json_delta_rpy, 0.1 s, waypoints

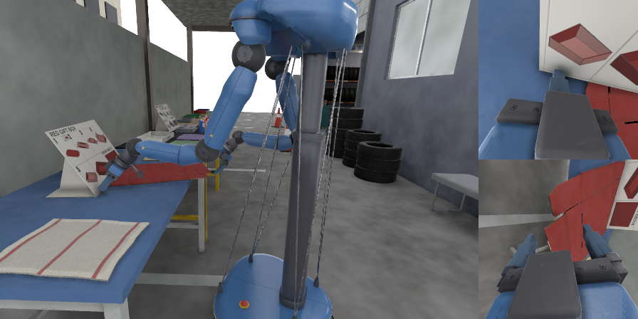R 387 -108 834, 57 43 -70, 53 46 71, 94. L 667 330 827, 55 33 -77, 51 -86 0, 0. Base. Camera -207 1075 1232, 33 -91 -26, -94 -35 3

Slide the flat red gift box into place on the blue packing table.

{"right": {"position": {"x": 6.4, "y": 6.1, "z": -7.2}, "rotation": {"roll": 0.8, "pitch": 0.9, "yaw": 1.4}}, "left": {"position": {"x": -0.1, "y": -0.1, "z": 0.4}, "rotation": {"roll": -0.3, "pitch": 0.1, "yaw": -0.2}}, "base": {"forward": 0.7, "left": 0.2, "turn_left": 0.0}}
